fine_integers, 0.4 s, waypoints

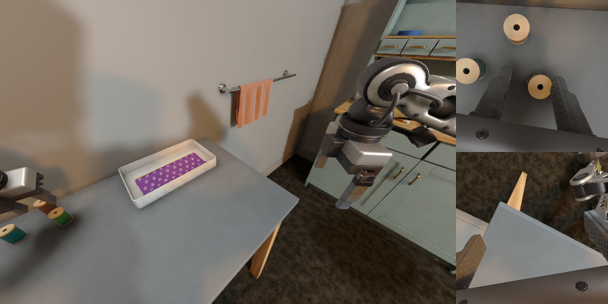R 330 -275 162, 0 0 -100, -97 23 0, 108. L 419 436 88, 34 16 -93, 40 -92 -1, 43. Base. Camera 126 -12 422, 79 -11 -60, -14 -99 0
33021,-27489,16218,19532,-24564,-27,10783,41871,43568,8762,-29394,-6102,-5715,4329,0,0,0

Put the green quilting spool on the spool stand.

33017,-27485,16222,19532,-24565,-30,10783,42486,42175,6616,-29708,-5265,-5720,4329,-1,-1,0
